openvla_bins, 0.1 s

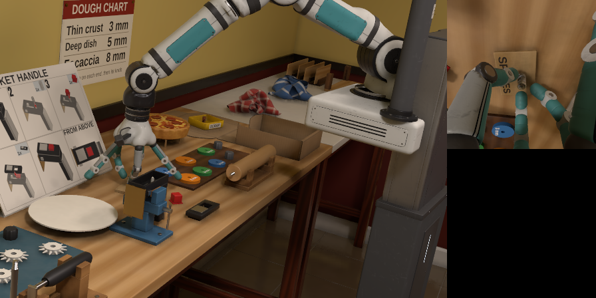R -232 67 1733, -14 94 30, -35 -33 88, 25, tips 0 -20 147, 113 -37 129, 12 17 146, -12 16 147, -113 -37 129. Base. Camera 640, 14 -95 -29

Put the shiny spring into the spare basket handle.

128 128 128 128 128 128 35 128 130 128 128 128 128 127 127 128 129 127 128 128 128 128 128 128 128
